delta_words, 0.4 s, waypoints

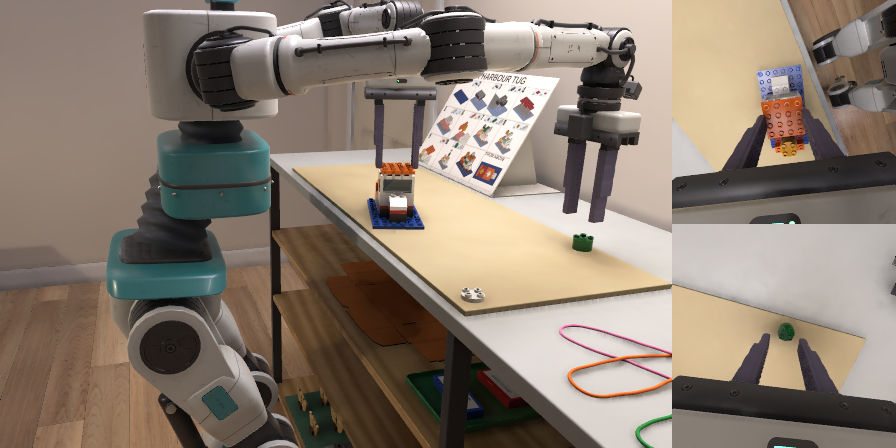R 414 268 974, -1 100 0, 42 0 -91, 45. L 119 224 1148, 0 100 0, -100 0 -1, 57. Base. Camera 1204, 0 29 96, 100 -1 0

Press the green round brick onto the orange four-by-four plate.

R down 1 L down 21 away 1 tipaway 0 close 11 B500500500
